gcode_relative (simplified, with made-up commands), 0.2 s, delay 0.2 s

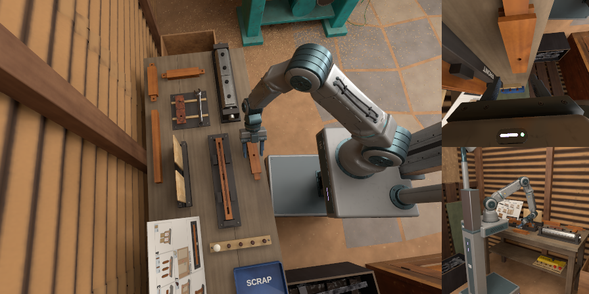R 437 -59 77, -7 71 -70, -99 -10 -1, 64. Base. Camera 583 208 1072, 0 -29 -96, -100 1 0

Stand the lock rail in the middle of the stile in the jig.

G91 G1 X-0.8 Y0.3 Z-0.3
